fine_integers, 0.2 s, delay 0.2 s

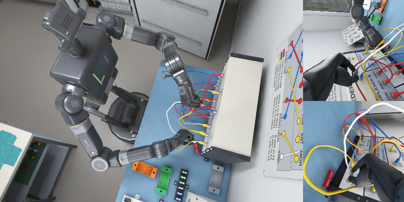R 583 -186 106, 76 -1 -65, 2 100 1, 2, tips 14 34 125, 16 57 126, 7 45 63, -10 43 56, -22 41 51. L 564 -47 323, 76 3 -65, -4 100 0, 2, tips 14 -34 125, 16 -57 126, 7 -45 63, -10 -43 56, -22 -42 51. Base. Camera 529 -346 1150, -21 29 -93, 95 29 -12
58309,-18643,10563,267,22741,-50,191,1412,3399,12504,1570,5698,12633,669,4483,6283,-980,4286,5640,-2188,4141,5131,56403,-4718,32300,-398,22724,198,211,1407,-3367,12516,1585,-5689,12591,650,-4467,6273,-995,-4330,5575,-2217,-4166,5070,0,0,0

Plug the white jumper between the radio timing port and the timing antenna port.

60840,-18572,8302,139,22736,2,0,1611,4694,12155,1819,4490,12240,665,4486,6278,-995,4215,5698,-2159,4141,5130,56360,-4771,32379,-409,22711,175,0,1702,-5330,11879,1889,-3955,11943,645,-4472,6270,-1004,-4348,5555,-2150,-4158,5137,0,-2,-2
